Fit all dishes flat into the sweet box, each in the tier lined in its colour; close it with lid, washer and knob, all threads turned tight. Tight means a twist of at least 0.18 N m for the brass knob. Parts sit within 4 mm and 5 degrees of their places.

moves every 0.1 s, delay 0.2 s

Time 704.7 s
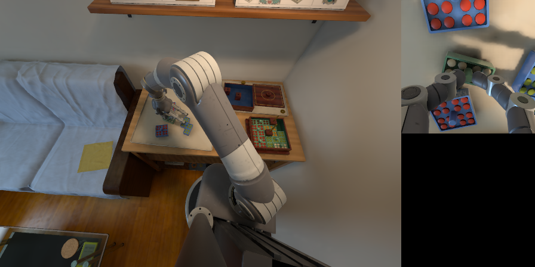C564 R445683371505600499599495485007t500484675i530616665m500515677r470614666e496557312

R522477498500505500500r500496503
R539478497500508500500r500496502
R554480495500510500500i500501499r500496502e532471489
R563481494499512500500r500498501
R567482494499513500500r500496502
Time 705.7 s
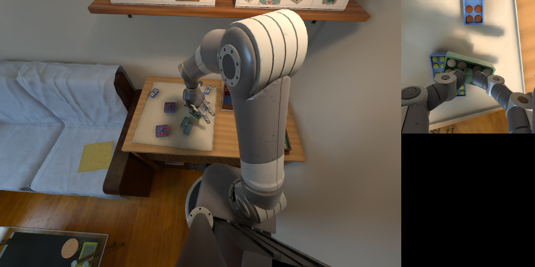C564 R498662367504600498587496452007t500484675i530603673m500515677r470599674e525532296

R569485494500514499500
R568485494499513500500
R567485495499513500500
R568486495499513499500
R568486494499513499500
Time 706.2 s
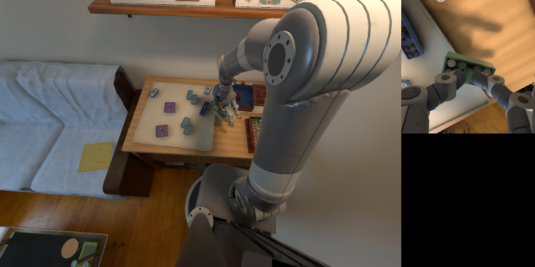C564 R536654364502600497572496431007t500484675i530603674m500515677r470595676e538525287

R568486494500513499500
R568486494500513499500
R567488494500513499500
R567489495499513499500
R568490495499513499500
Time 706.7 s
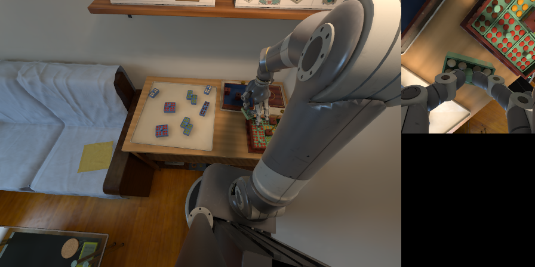C564 R573647361502600496553496415007t500484675i530603674m500515677r470595676e546524284

R568492494500513499500
R567496493500513499500
R565500494500513499500
R557509496500511499500
R545519496500509500500
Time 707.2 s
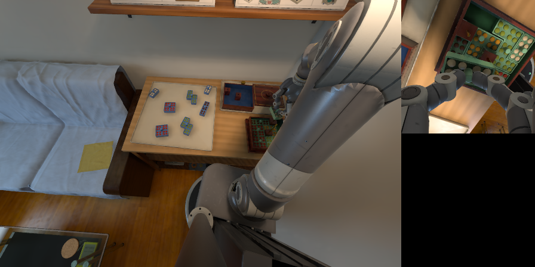C564 R610644357501600495530495405007t500484675i530603674m500515677r470595676e556528292

R528531497500506500500e519514518
R514539499501503499500
R505539500
R499533500
R498519500
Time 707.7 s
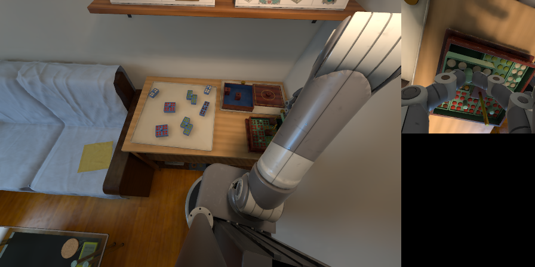C564 R625660356501600495520495402007t500484675i530603674m500515677r470595676e565536303

R499506500
hold
hold
hold
R499499501
hold
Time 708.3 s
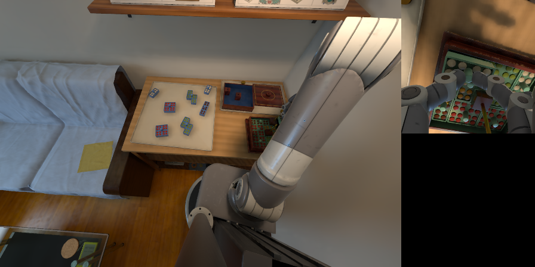C564 R624665356501600495520495402007t500484675i530603674m500515677r470595676e566537305

R499500500
R499500499499501501500
R499500499
R500504500500501500500
R500510500500501500500
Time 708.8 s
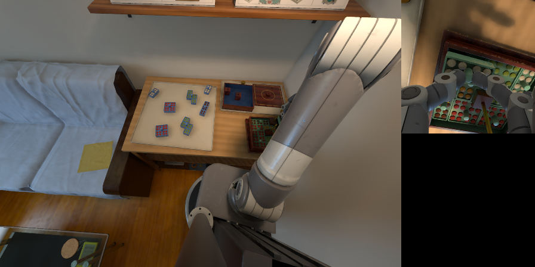C564 R624665356500600494520494402007t500484675i530603674m500515677r470595676e566538305

R500515500
R500518500
R500518500
R499518499
R500515500
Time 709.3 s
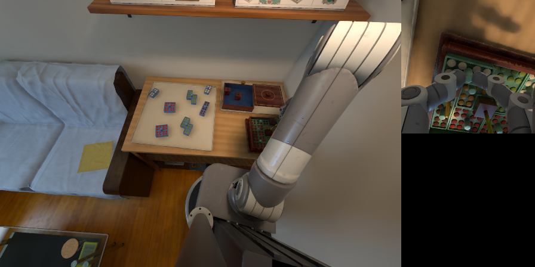C564 R624673356500600494519494402007t500484675i530603674m500515677r470595676e568541309

R500509499
R500504500
R500501500
hold
hold
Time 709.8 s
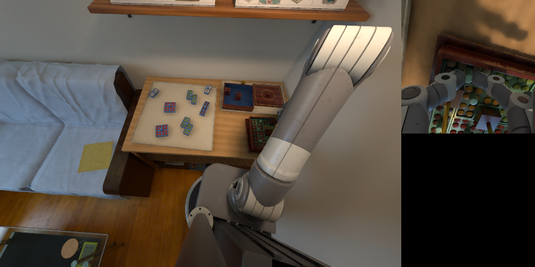C564 R624678356500600494519494402007t500485675i530603674m500515677r470595676e569543311

Rt500511496i500503498m500482493
Rt500501500i500501500m500499500
Rt500498500m500501500
Rt500497500m500502500
Rt500497499m500502499
Rr500502499
